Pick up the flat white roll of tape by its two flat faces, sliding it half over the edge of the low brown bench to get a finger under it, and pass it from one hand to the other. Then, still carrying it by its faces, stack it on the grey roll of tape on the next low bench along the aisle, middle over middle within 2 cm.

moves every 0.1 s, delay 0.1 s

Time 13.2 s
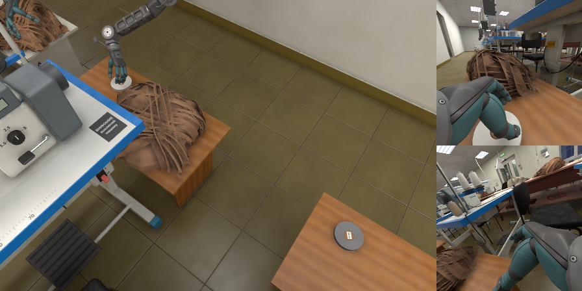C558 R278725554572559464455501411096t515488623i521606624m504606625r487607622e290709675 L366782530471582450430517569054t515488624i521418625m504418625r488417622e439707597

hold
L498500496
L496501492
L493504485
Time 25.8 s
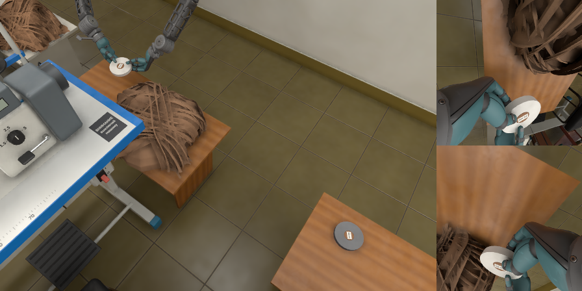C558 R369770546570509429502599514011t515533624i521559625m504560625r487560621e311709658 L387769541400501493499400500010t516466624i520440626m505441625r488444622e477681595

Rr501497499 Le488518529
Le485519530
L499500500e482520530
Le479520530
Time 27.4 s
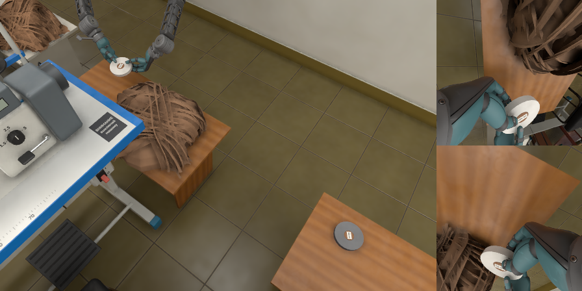C558 R369770546570509429502599514010t516533624i521559625m504559625r488559621e311709658 L387770541400502493499400500026t516474625i520433626m504434625r488435622e451701625

Lt500504500r500492500
hold
hold
hold
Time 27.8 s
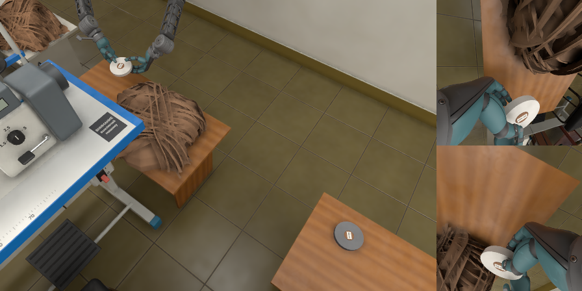C558 R369770546570509429502599515010t516533624i521559625m504559625r488559621e311709658 L387770541400501493499400500050t515486624i521421626m504421625r488422622e451701625

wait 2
L501500500
hold
L502500500
L504500500
Rt500521492i499485494 L507500500
L513500501
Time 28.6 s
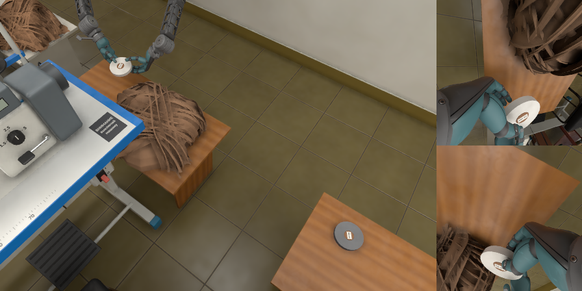C558 R369770546570509429502599514010t516533624i521559625m504559625r488559621e311709658 L388770541400501493499400500050t515486624i521421626m504421625r488421622e451701625

R500500501e493499498 L518499501500500499500
R499498504502500501500e490500501 L523498501500500497500
R498496509503501503500e489501507 L523497501500500495500
R496493517506502506500e495504517 L522495501500500491500e512492506
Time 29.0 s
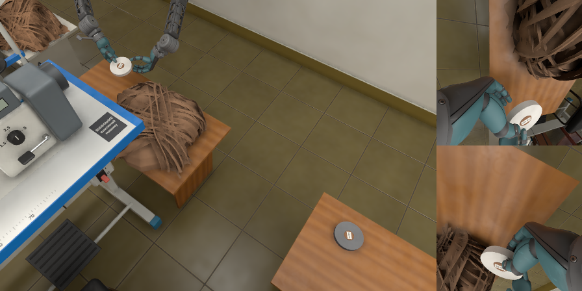C558 R369769547570511429501599516010t515533624i520559625m504559625r488559621e308709659 L395769542400504493496400499050t515486624i521421626m504421625r488421622e455699626

R495491526508503508500e501506525 L520493501501500488500
R492489531511504509500e504506529 L518491502501500484500
R491487534512505510500e503504528 L517491501501500482500
R490486535512505511500e501503525 L516490500501500481500
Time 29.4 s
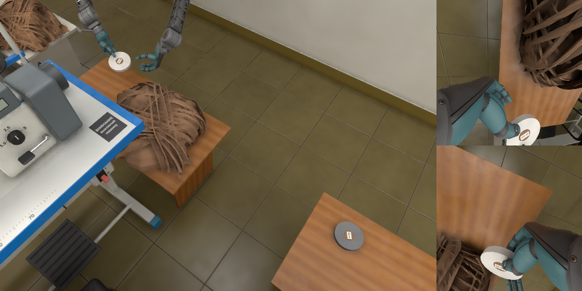C558 R367767556566524428493596526010t515533624i520559625m504559625r488559621e308711667 L402767543402519493481402498050t515486624i521421626m504421625r488421622e459696628

R490486535512505512500e501502522 L515490500501500481500
R491487535513505512500e502502518 L515490501501501481500
R492486535513505511500e502501515 L515490501501500482500
R492487535513504511500e506501515 L515490500501500482500
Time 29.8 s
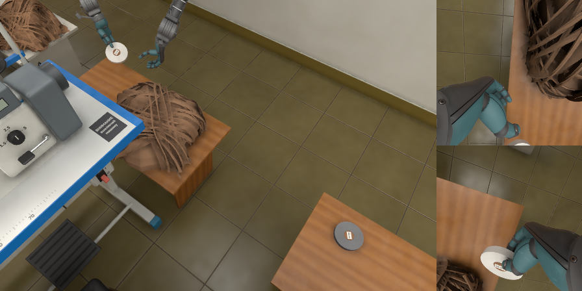C558 R362762570555546430480588542010t515533624i520559625m504559625r488559621e309712676 L409764543410544494456410497050t515486624i521421626m504421625r488421622e466690628

R492487535513504511500e516500517 L514490500501500481500
R492487535513504511500e524499518 L514490500501500481500
R493487534512505511500e526498517 L514491501501500482500
R493489531511504510500e523498514 L514492501501500483500
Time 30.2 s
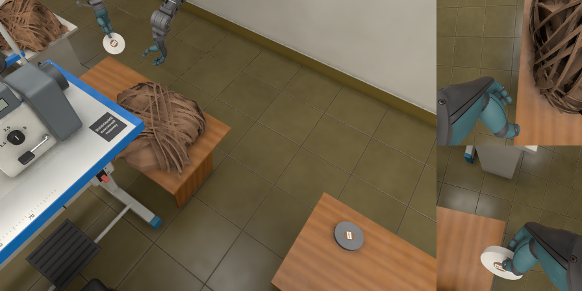C558 R357757584542565436470576558010t515533624i520559625m504559625r488559621e313712683 L415761543425566495435424495050t515486624i521421626m504421625r488421622e470687626

R494491526510504509500e519498511 L511493500500500485500
R496493519507502506500e514498507 L507495500500500490500
R498496511505501504500e508499504 L504497500500500494500
R499499506
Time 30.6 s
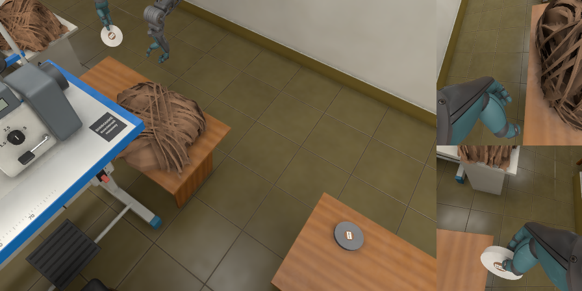C558 R354754595530577444465564568010t515533624i520559625m504559625r488559621e321711688 L421759544439579495421439494050t515486624i521421626m504421625r488421622e472686623

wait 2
L500500500
hold
B500501501
B500502505
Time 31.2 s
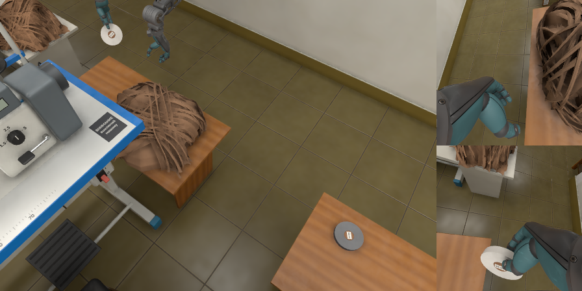C558 R354754596529579445464562570010t515533624i520559625m504559625r488559621e322711688 L421759544441581496419441494050t515486624i521421626m504421625r488421622e473685622

B500505510
B500507516
B501511522
B501513527
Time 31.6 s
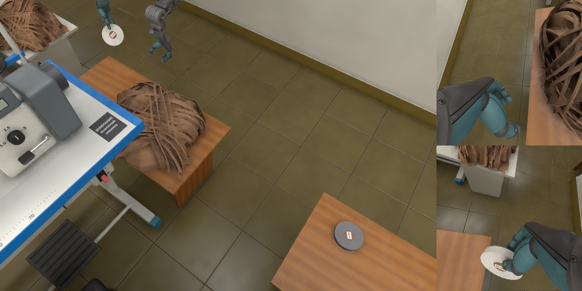C558 R356754595530579446462562569010t515533624i520559625m504559625r488559621e322711686 L425759544441581494420441492050t515486624i521421626m504421625r488421622e475685624

B501517532
B501520537
B503523543
B504527548
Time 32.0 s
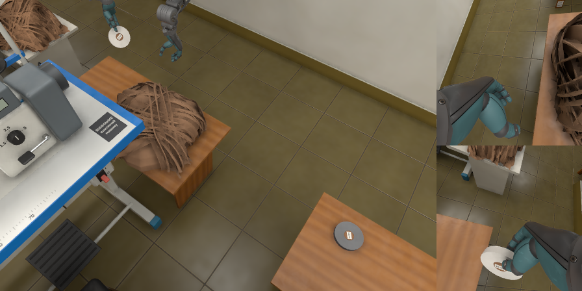C558 R366754591534579449456562565010t515533624i520559625m504559625r488559621e325711678 L439759546442581489421441485050t515486624i521421626m504421625r488421622e482685629

B505531552
Rr499499500 B507535556
B509538561
B512542565
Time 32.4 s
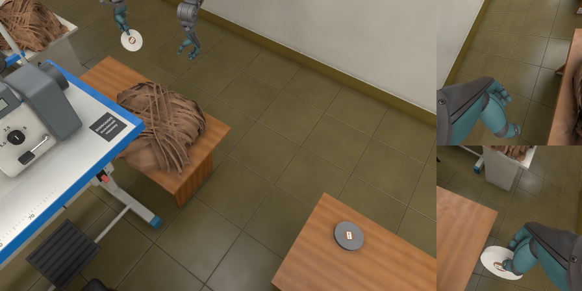C558 R384754583541579454448562559010t515533624i520559625m504559625r488559621e330711663 L463759549444581481424441474050t515486624i521421626m504421625r488421622e493685637

B515545569
B519549572
B523552575
B528555578
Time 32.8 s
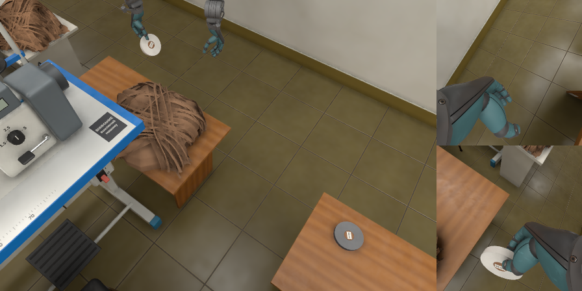C558 R414754571550579464436562546010t515533624i520559625m504559625r487560621e346711635 L498759555449581469431441459050t515486624i521421626m504421625r488421622e510685649

B532557581
Rm501494498r501497499 B537558584
B543558586
B548558588
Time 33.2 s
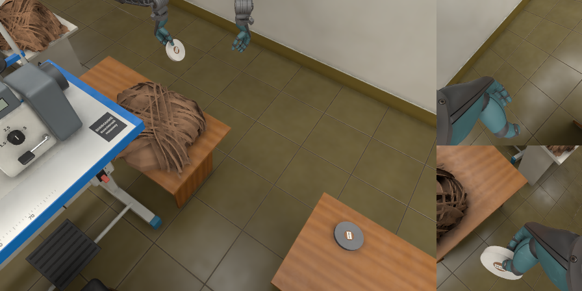C558 R443754561556579475428562533010t515533624i520559625m504559625r487559621e362711614 L529759562456581460440441446050t515486624i521421626m504421625r488421622e521685655

B553558589
L501500500501500500500 B558555590
B563552591
B566549591
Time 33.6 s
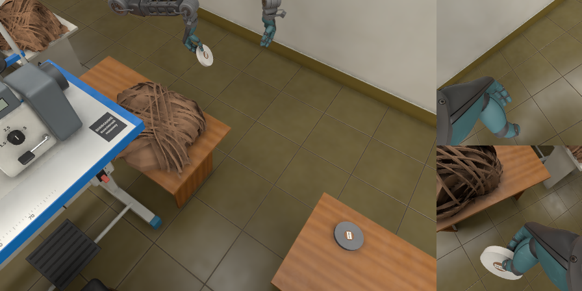C558 R481754550561579489423562514010t515533624i520559625m504559625r487559621e389711581 L564759572467581451455441433050t515486624i521421626m504421625r488421622e533685660

L499500499 B569545591
B572539591
B573534591
B573530590
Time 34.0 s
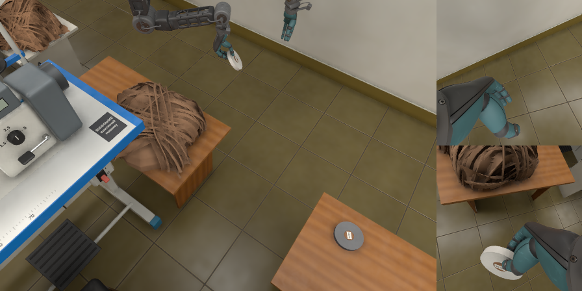C558 R518754541562579505422562494010t515533624i520559625m504559625r487559621e421711548 L593758583480581445474441423050t515486624i521421626m504421625r488421622e541686661

B573524588
B572518587
B569514585
B566509583
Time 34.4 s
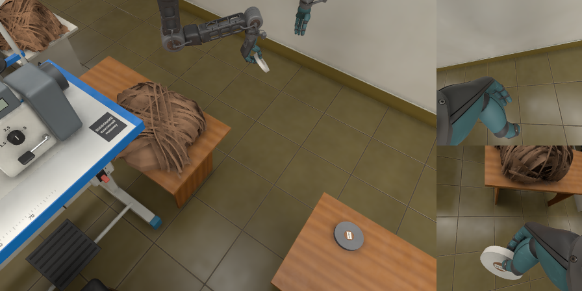C558 R550753535559579520425562475010t515533624i520559625m504559625r487559621e454711518 L613758594495581441493441419050t515486624i521421626m504421625r488421622e543686657

B563504580
B559501577
B555498574
B550495571
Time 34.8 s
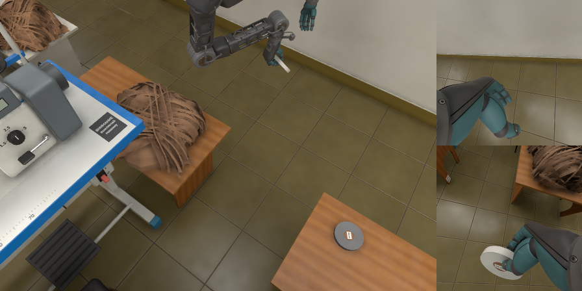C558 R575754533553579532433562459010t515533624i520559625m504559625r487559621e485711495 L623759604508581442512441420050t515486624i521421626m504421625r488421622e541686650

B545493567
B540493563
B536492559
B532491555
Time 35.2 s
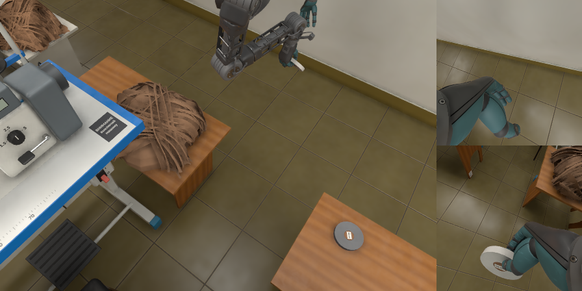C558 R591754532546579541442562447010t515533624i520559625m504559625r487559621e511711478 L625759611519581444526441424050t515486624i521421626m504421625r488421622e536686641

B528490550
B524491545
Rt501520493r500498499 B520492541
B516492536
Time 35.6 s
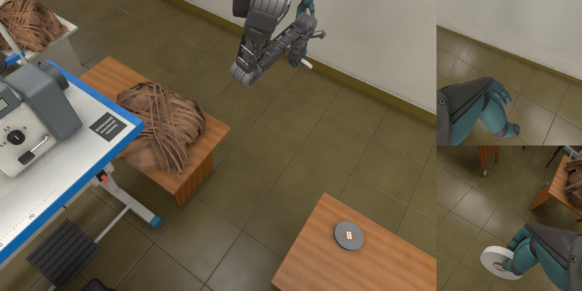C558 R601754534538579548451562439010t515533624i520559625m504559625r487559621e532711467 L622759617527581448538441429050t515486624i521421626m504421625r488421622e529686632

B513493530
B511495524
B508496519
B505497514
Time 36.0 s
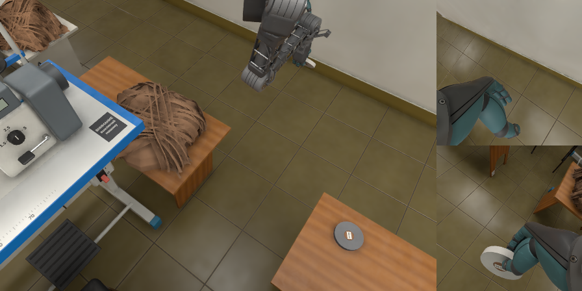C558 R604754535535579551455562435010t515533624i520558625m504559625r487559621e539711464 L619759619531581450543441432050t515486624i521421626m504421625r488421622e526686628

B503498509
hold
hold
hold
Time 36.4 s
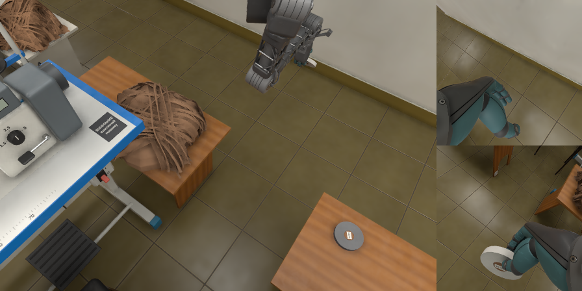C558 R605754536533579552457562434010t515533624i520558625m504559625r487559621e542711463 L618759621532581451545441433050t515486624i521421626m504421625r488421622e524686626

hold
hold
R500500494500501499500
R500500487500503499500
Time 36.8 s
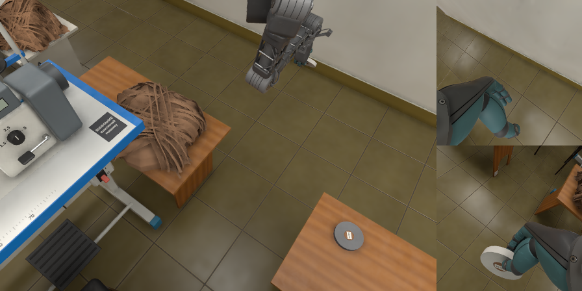C558 R605754536533579552457562434010t515533624i520558625m504559625r487559621e541711462 L618759621532581451545441433050t515486624i521421626m504421625r488421622e524686626

R499500475500507498500e480497489
R499500464501510497500e471494486
R499501454501512496500e463491482
R499501447501514495500e461488481
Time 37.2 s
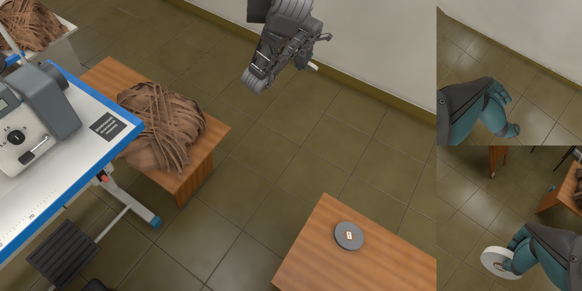C558 R606753527539577549454563438010t515533624i520558625m504559625r487559621e535710458 L618758621532581451545441433050t515486624i521421626m504421625r488421622e524686626

R499501445501515494500e459485483
R499501444501515494500e461482486
R499501445500515495500e464481490
R500501445500515495500e467481493
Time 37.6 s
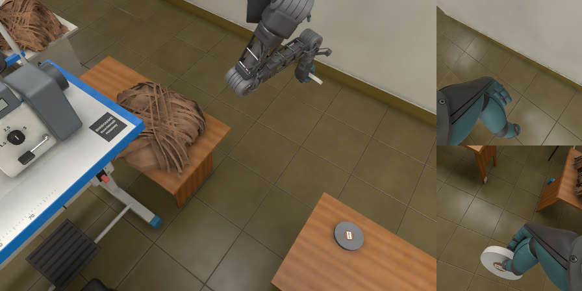C558 R607754502555573541446568450010t515533624i520558625m504559625r487559621e516702450 L618758621532581451545441433050t515486624i521421626m504421625r488421622e524686626

R500501446501515495500e470481496
R500502445501515495500e472482498
R500501445500515495500e475482500
R500501446500515494500e479484502
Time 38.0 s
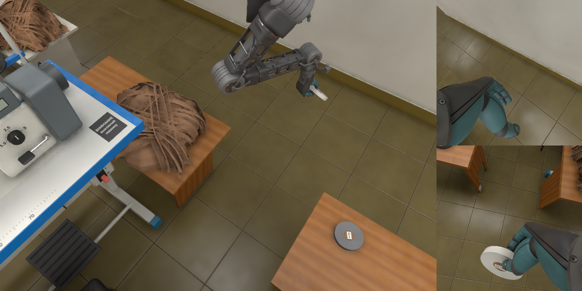C558 R608754480567568529442573463010t515533624i520558625m504559625r487559621e505695449 L618759621532581451545441433050t515486624i521421626m504421625r488421622e524686626

R500501446501515494500e482486503
R500502445501515495500e486489504
R500501445501515495500
R500501446500515495500
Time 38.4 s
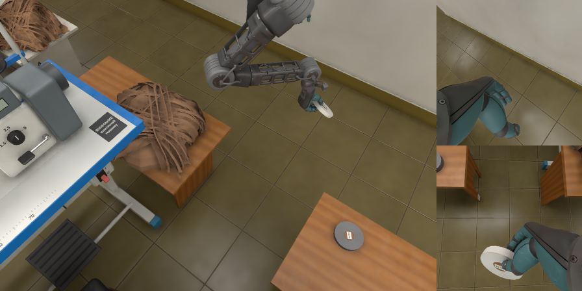C558 R608755461576563517441577474010t515533624i520558625m504559625r487559621e500691449 L618759621532581451545441433050t515486624i521421626m504421625r488421622e524686626

R500501446500515495500
R501501446501516495500
R501501446501516495500e502503507
R501501446501515495500e504505507
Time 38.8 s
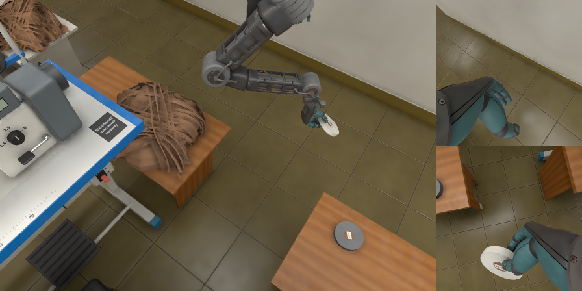C558 R609755438582558501443581488010t515533624i520558625m504559625r487559621e498689450 L618759621532581451545441433050t515486624i521421626m504421625r488421622e524686626

R501501446500515495500e507507505
R501501446500515495500e510509503
R501501446501515495500e512511502
R501501446501515495500e515512500
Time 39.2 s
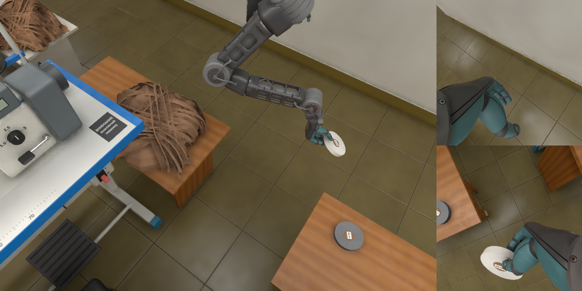C558 R610755416584552484447585500010t515533624i520558625m504559625r487559621e501692452 L618759621532581451545441433050t515486624i521421626m504421625r488421622e524686626

R501501445501515495500e518514499
R502501445500515495500e521515499
R502501446500515495500e523516498
R502501447500515495500e525516496
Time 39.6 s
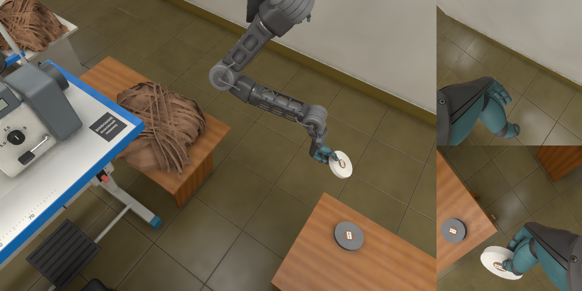C558 R611755393582547468454588512010t515533624i520558625m504559625r487559621e508697451 L618759621532581451545441433050t515486624i521421626m504421625r488421622e524686626

R501501452501514495500e525514495
R501500458501512496500e524512495
R501500470500508497500e518509496
R501501481500505498500e512506497
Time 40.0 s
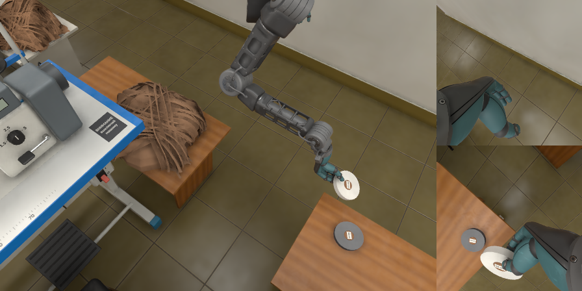C558 R612756373578542454464591521010t515533624i520558625m504559625r487559621e517703449 L618758621532581451545441433050t515486624i521421626m504421625r488421622e524685626

R500500491500503499500
hold
hold
hold
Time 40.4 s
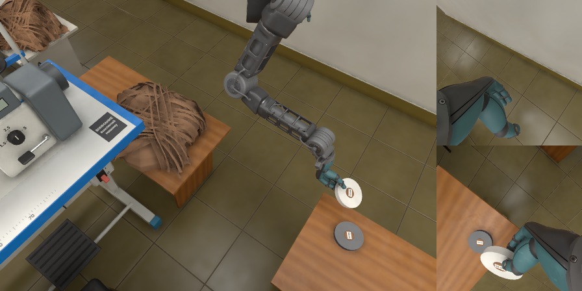C558 R612756368576541450466591523010t515533624i520558625m504559625r487559621e521704448 L618759621532581451545441433050t515486624i521421626m504421625r488421622e524686626

R501503495
R502508489
R503515478
R504521469
R505527460
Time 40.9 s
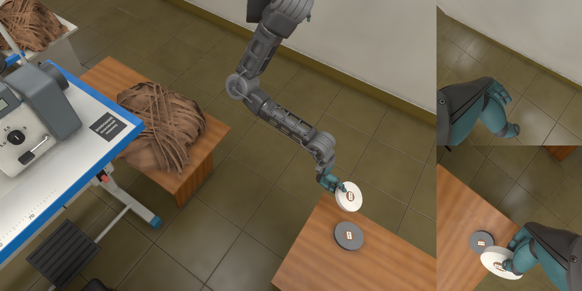C558 R613759364576541450466591523010t515533624i520558625m504559625r487559621e523705446 L618759621532581451545441433050t515486624i521421626m504421625r488421622e524686626

R506531456499500500500e534505476
R506532457e544508482
R506531463e541505482
R506528473500500501500
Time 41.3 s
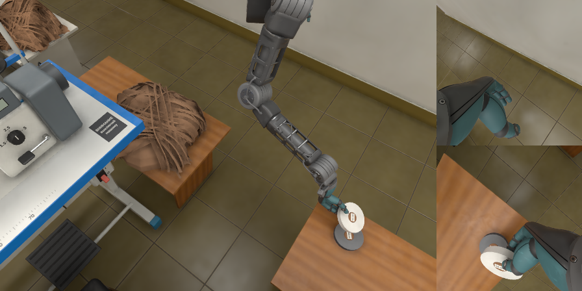C558 R615770347577540450467592522010t515533624i520558625m504559625r487559621e536707437 L618759620532581451545441433050t515486624i521421626m504421625r488421622e524685626

R504523481
R502518490
R502514496501500501500t500515495i500488496m500496498r500499500
R501509500502500503500t500505499i500496499m500499500
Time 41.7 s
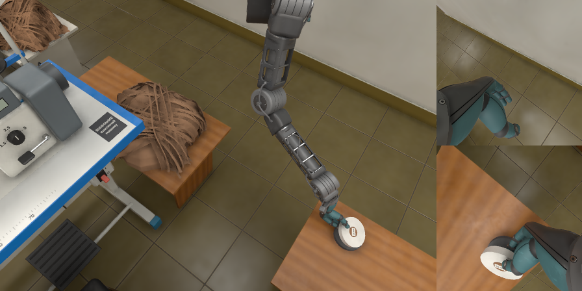C558 R617780339576540450466592522010t515533624i520558625m504559625r487559621e545706430 L618759620532581451545441433050t515486624i521421626m504421625r488421622e524686626

R501505500503500505500t500499500i500501500m500501500r500501500
R499504501506500508500t500497500i499503500m500503500r500503500
R498504502508500511500t500495500i500505500m500505500r500504500
R497504502509500512500t500493500i500509500m500508500r500508500
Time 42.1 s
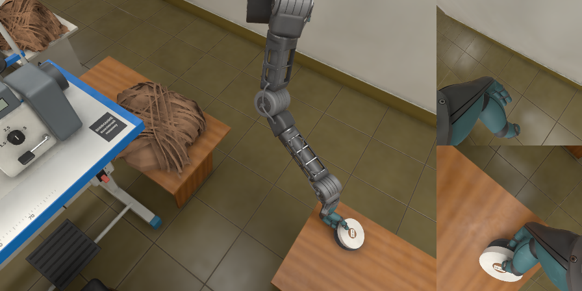C558 R617784339573549452458587527016t515530624i520561626m504561625r487561621e549705426 L618759621532581451545441433050t515486624i521421626m504421625r488421622e524686626

R497504502509501513500t500496500i501507500m500506500r500506500
R496504502508501512500i500503500
R496504503507500510500
R496506503506500508500i500499500
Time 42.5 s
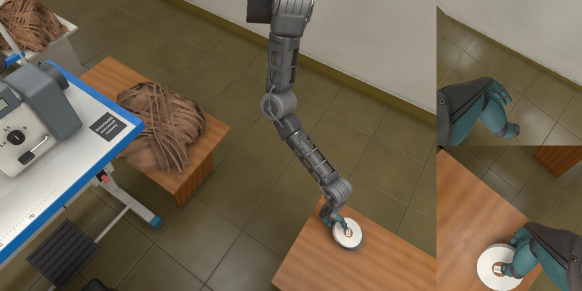C558 R616786340564564458446577535028t515525624i521569626m504568625r487568622e553704422 L618759621532581451545441433050t515486624i521421626m504421625r488421622e524686626

R497507502505500506500
R499508501503500505500
R500508500503500504500
R500509500502500503500
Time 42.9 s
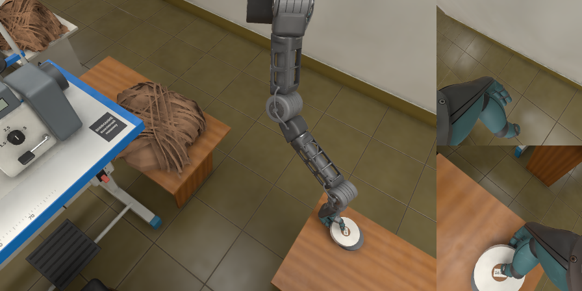C558 R614788341557573462439569540027t515525624i521568626m504568625r487568622e557702419 L618759621532581451545441433050t515486624i521421626m504421625r488421622e524686626

R501507499502500503500
R501506500502500503500r501500500
R502505500503500504500t500499500i500501499m500503500r501501500
R501504501504500505500t501499500m500504501r501501500
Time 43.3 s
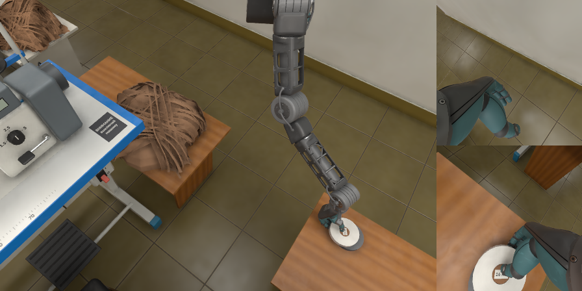C558 R614791341554576464437565542028t514525624i521569626m504567625r487569622e561700416 L618759621532581451545441433050t515486624i521421626m504421625r488421622e524686626

R500503501505500507500t501497500i500504499m500507501r500504500
R499504502505500508500m500507501r500504500
R500503503506500509500t502496500i500505500m500509500r500505500
R500503503506500508500t502496500m500508500r500503500
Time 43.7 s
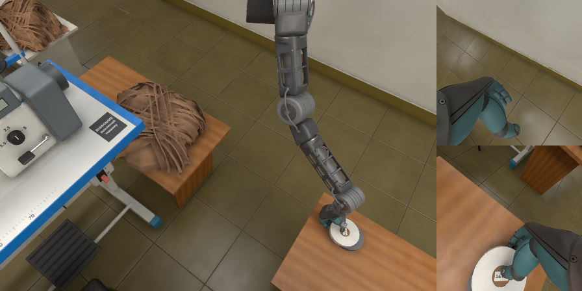C558 R614791341548582468432558545035t514521624i521572625m504571625r488572622e566697413 L618759620532581451545441433050t515486624i521421626m504421625r488421622e524686626

R500503503505500508500t503495500i500504500m500510500r500504500
R499503503504500507500t503495501i500503501
R499503503504500506500
Rt504498501
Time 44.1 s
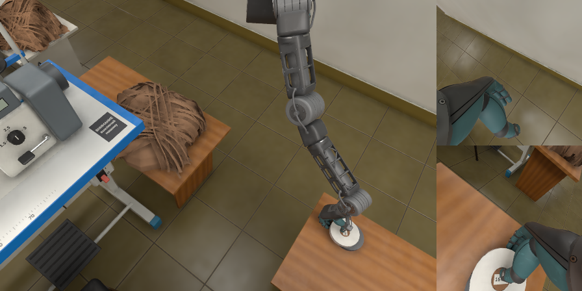C558 R613791341540587473427548548046t514516624i521576625m504578625r488577622e572693409 L618759620532581451545441433050t515486624i521421626m504421625r488421622e524686626

R500504503502500503500t504499501
Rt505500501i500501500m500502501
Rm500501501
Rm500500501
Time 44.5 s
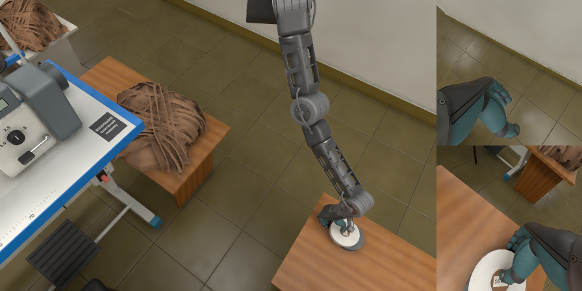C558 R612791341538589475425545549049t513514624i521577626m504580625r488578622e574691408 L618759620532581451545441433050t515486624i521421626m504421625r488421622e524686626

Rt506501501
Rt506502501m499499501
R501504503t506503501
R501503502t507503501m500499501
R500501501501500501500t507504501m500499501
R499497500500499500500m500499500
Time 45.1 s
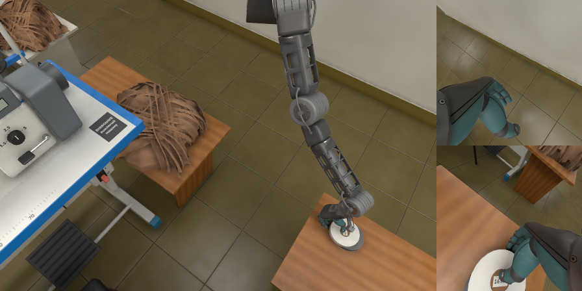C558 R612791341538589475425545549048t514514625i521577626m503579626r488578622e574692408 L618759620532581451545441433050t515486624i521421626m504421625r488421622e524686626

R498493499499498498500m500498499
R497490498498498497500t505502500
R499490497498497496500t499500499
R503492497498497496500t496499499
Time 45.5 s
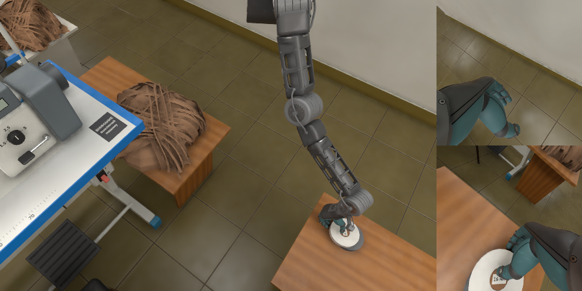C558 R612788341541588475425548546044t520518625i521577626m504577626r488578622e569694410 L618758621532581451545441433050t515486624i521421626m504421625r488421622e524686626

R507495496t495498499
R508498495
R509499494
R509499494t499500500
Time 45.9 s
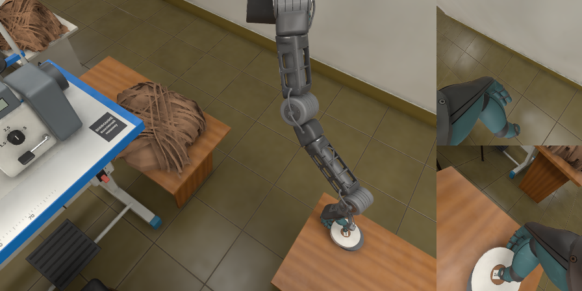C558 R614786340544586474426551544045t516517624i521577626m504577626r488578622e568695410 L618758621532581451545441433050t515486624i521421626m504421625r488421622e524686626

R507500496
R504500498
R502500499
hold
